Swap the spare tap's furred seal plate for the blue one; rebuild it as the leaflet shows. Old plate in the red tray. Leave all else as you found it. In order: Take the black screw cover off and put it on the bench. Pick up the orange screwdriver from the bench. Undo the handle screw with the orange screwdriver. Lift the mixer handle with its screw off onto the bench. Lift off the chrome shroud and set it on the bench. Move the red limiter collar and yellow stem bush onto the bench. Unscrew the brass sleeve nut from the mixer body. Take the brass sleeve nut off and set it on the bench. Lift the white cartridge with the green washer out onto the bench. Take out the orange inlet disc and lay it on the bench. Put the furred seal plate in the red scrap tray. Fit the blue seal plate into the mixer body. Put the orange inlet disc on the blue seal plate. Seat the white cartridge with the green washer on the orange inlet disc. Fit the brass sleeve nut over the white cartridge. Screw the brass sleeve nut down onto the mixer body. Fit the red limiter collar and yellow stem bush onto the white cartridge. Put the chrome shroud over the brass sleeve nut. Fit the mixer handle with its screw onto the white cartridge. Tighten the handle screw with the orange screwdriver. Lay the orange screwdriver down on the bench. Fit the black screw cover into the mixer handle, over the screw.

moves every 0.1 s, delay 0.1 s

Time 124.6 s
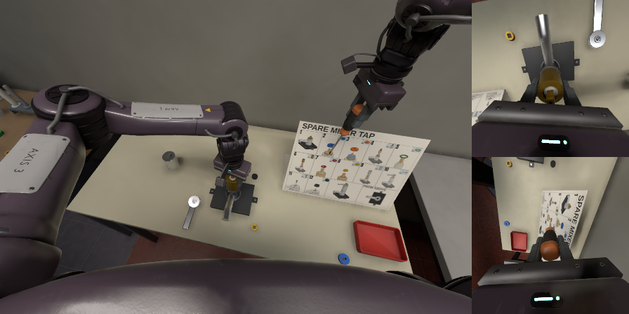C555 R581593343500600500498500600029e604507273 L498653328500600500409500541046e431558310 E500555

hold
hold
L500499500500504500500e504496501
L501500500500523500500e507491502
L500500499500543500500
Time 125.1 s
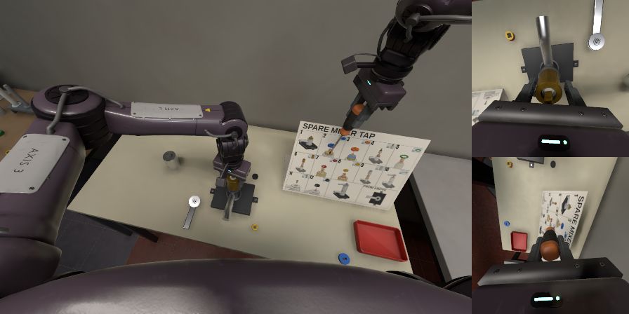C555 R581593344500600500498500600029e605507273 L498653329500600500409500542058e432558310 E500555

L499499498500552500500
L499499498500553500500e507486502
L499499499500553500500
L499499499500554500500
L499499499500554499500e509484500
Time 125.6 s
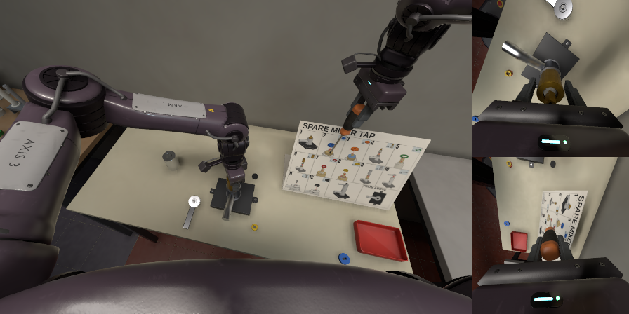C555 R581592344500600500498500600029e605507273 L498653329499600500480500598058e435550311 E500555

L499499499500553499500
L498499499500553500500
L499499498500553500500
L499499499501553500500e512485499
L499499499501553500500
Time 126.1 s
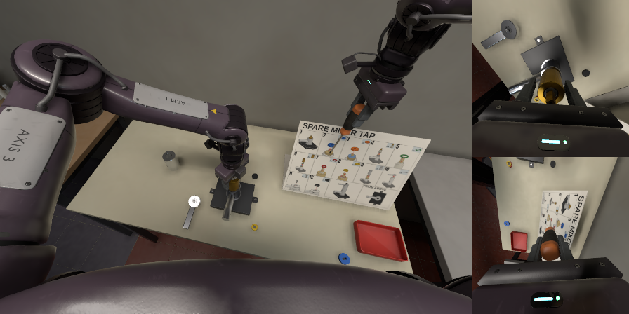C555 R581592344500600500498500600029e605507273 L498652328500600500573500568058e438542311 E500555

L499499499500554500500
L499500498500553500500e507494499
L498499499500553500500e502499500
L498499499500553500500e501500500
L499499499500553499500e501501500
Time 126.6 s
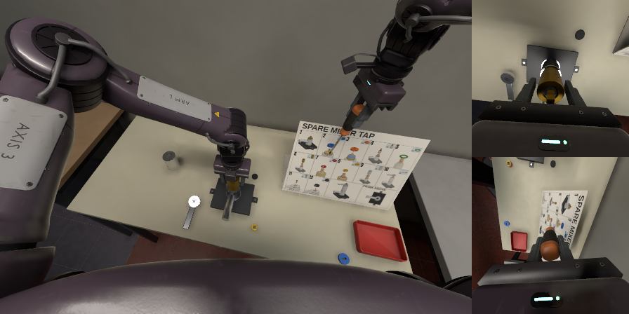C555 R581593344500600500498500600029e605507273 L498653328500600500596500473058e442536310 E500555

L499500499500554500500e500504501
L499499499500554500500e502500500
L499499499500553500500e502500500
L499499499500553500500e500504501
L499500498500553500500e499504501
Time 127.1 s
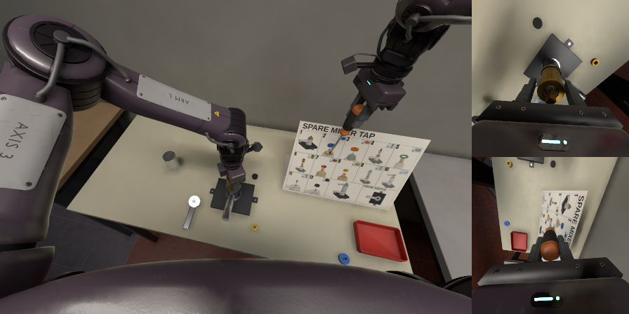C555 R581593344500600500498500600029e605507273 L498653329500600500527500404058e443536310 E500555

L499500499500553500500e502500500
L499499499500554500500e502500500
L499499499500554500500
L499499498500550500460
L499499499500531500460
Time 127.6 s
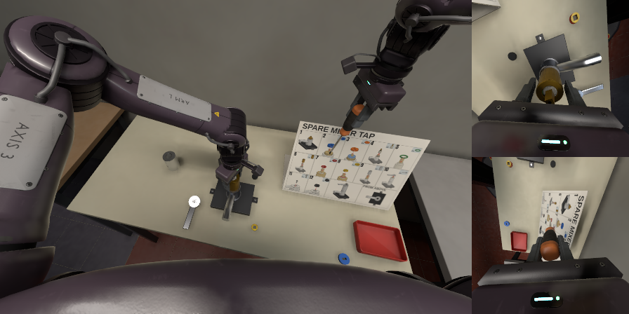C555 R581593344500600500498500600029e605507273 L498653328500600500432500427058e443535310 E500555

L499499499500510500460
hold
hold
L498500498500500500460
L498500498500500500490
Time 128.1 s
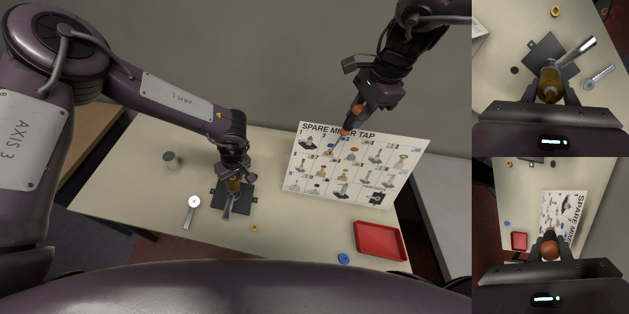C555 R581593344500600500498500600029e605507273 L498653329500600500415500448046e445533309 E500555

L498500498500500500490
L498500498500500500490
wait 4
L498500498500477500500
L498500498500454500500
L498500498500447500500
L498500498500446500500
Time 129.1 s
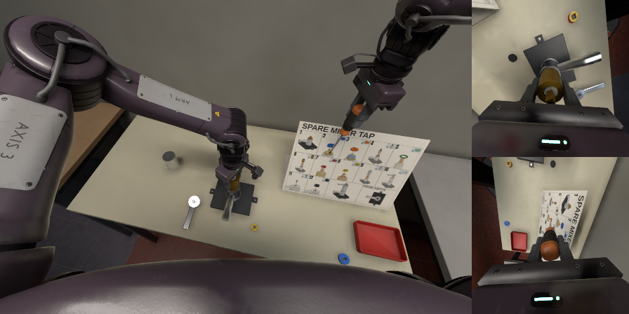C555 R581593343500600500498500600029e605507273 L498653328500600500444500417046e443536310 E500555

L498500498500446500500
L498500498500446499500
L498500499500446499500
L498500499500446500500
L498500499500446500500
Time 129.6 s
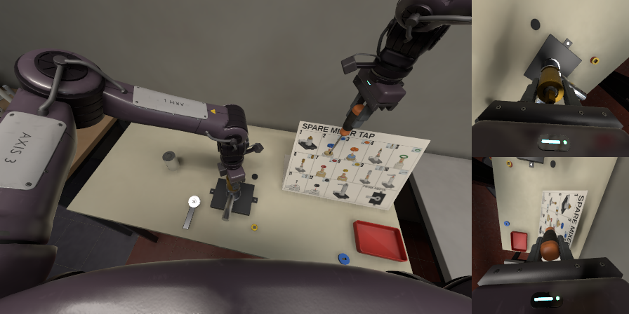C555 R581593343500600500498500600029e605507273 L498653328500600500542500409046e436545311 E500555

L498500499500446500500
L498500499500446500500
L498500499500446500500e496514499
L498500499500446500500
L497500499500447500500
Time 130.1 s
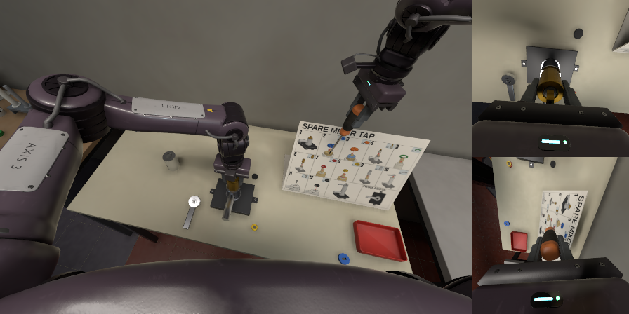C555 R581593344500600500498500600029e605507273 L498653328500600500599500489046e433554311 E500555

L497500499500447500500e498506499
L497500499500446500500e501502500
L497500499500446500500e503499501
L497500499500447500500e503500501
L497500499500447500500e501500500
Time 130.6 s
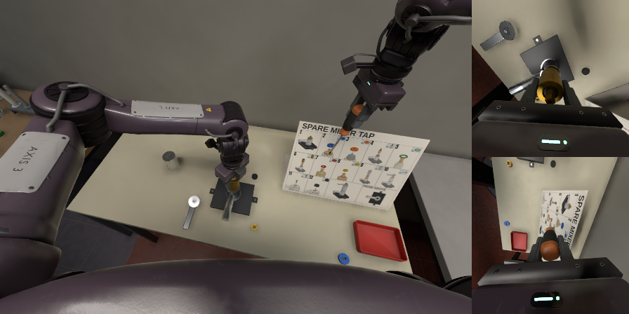C555 R581593344500600500498500600029e604507273 L498652329500600500561500579046e432557310 E500555

L497500499500446500500e501502500
L497500499500446500500e501501500
L497500499500446500500e501501500
L497500499500447500500e503499501
L497500499500447500500e503500501
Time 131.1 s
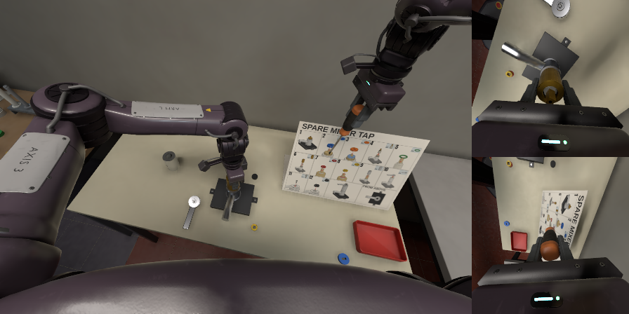C555 R581593344500600500498500600029e604507273 L498653329500600500464500593046e431557310 E500555

L497500498500446500500e501500500
L497500498500450500512e501500500
L497500498500469500500
hold
hold
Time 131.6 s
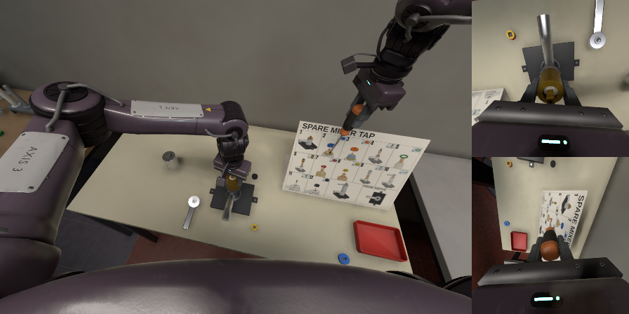C555 R581593343500600500498500600029e604507273 L498652328500600500408500540046e431557310 E500555

hold
hold
L500499499500504500500
L500499499500523500500
L500499499500543500500e507488502
